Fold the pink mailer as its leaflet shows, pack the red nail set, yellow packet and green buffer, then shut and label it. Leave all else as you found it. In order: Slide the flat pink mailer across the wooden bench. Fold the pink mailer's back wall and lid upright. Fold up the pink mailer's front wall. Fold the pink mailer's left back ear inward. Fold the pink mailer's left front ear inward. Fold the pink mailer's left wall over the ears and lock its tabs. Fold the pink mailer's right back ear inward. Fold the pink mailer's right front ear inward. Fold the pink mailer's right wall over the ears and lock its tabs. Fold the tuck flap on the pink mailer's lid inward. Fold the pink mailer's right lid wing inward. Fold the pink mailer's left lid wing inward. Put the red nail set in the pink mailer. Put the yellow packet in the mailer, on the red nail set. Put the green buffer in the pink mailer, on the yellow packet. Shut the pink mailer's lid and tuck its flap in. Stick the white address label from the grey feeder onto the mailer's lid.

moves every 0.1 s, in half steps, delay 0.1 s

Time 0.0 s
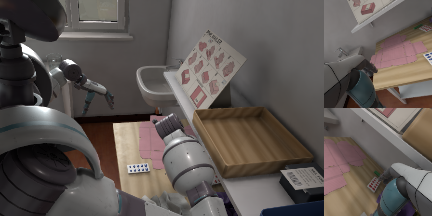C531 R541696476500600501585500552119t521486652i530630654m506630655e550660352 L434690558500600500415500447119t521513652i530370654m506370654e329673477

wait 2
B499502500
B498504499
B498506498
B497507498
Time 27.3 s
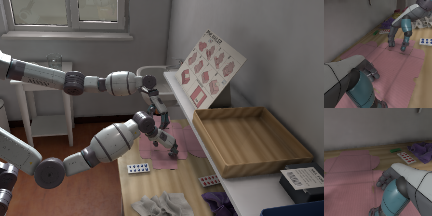C531 R521731540498588547593519469066t521515653i530601654m506601654e403714466 L507732594478596481413490549071t521487653i530397655m506395654e386692623

R484514539501492502500 L467516532500492503500
R484516542500490503500m499502501 L468516534501492504500m499502501
R486516541501490504500 L468516534501492504500
R487516540501492504500 L468516537499490506500m498505501e467526542
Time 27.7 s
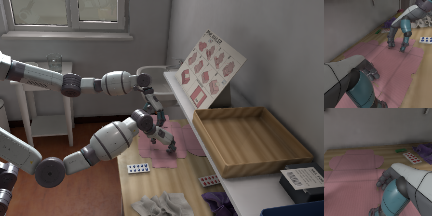C531 R518731547495589546595518475065t521515653i530601654m506600653e403714468 L500732600481596479411492544072t521487653i530397655m507392655e379700632

R487514542502492503500m499503502 L468516537500490507500m498506501
R485514544502490503500 L468518537500490507500m498507500
R486514541501490504500 L466518535500490507500m498508500
R488514537501492504500m499505502 L468518534502492506500m498508500
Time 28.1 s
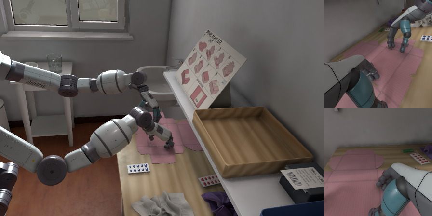C531 R515731555492589546596518481065t521515653i530601654m506599654e403715471 L494732606483596477408492538072t521487653i530397655m507393655e371705640

R492514526m499505503 L480518523m498509500
Rm499506503 L492518513500496507500
Lm498509500
Rm499507502
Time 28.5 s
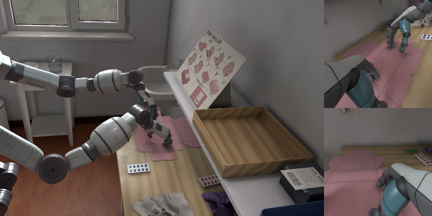C531 R513731558492589546597518483065t521515653i530601654m506599655e403715473 L491732608483596477407493537071t521487653i530397655m506395655e369707642

R498516501501498504500 L494516505m498509499
R480516497m499508502 L476516501
R460516493m499508502 L456516495m498509499
R449518488 L447516492m498509500
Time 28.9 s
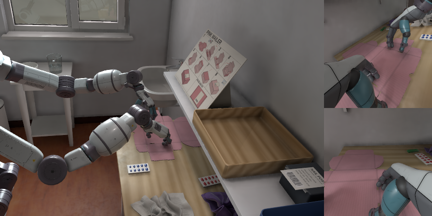C531 R510731558492588546597517484068t521515653i530601654m507605655e401717470 L487732608483596477407492536068t521487653i530397655m505400654e365710645

R446518488m497502501 L444510489
R449520488500498507500e476522468 L446510488m500503501
R447520490500498507500m497499500 L449512488500498507500
R446520491m496497500 L448512487499498506500m501500501
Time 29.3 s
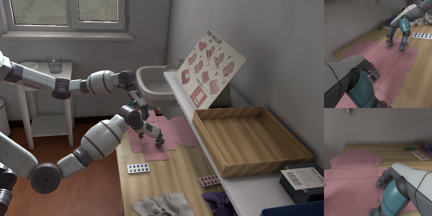C531 R499731555492589546597516485069t521515653i530601654m507608655e396722463 L476732605483596478407491535067t521487653i530397655m504402654e357716649

R446518491m496495500 L445512486m501498501
R446518491m497495501 L445512486m501497501
R446518491500498507500m498495501 L446512485499500506500m501497501
R447518492 L446512485m501497501
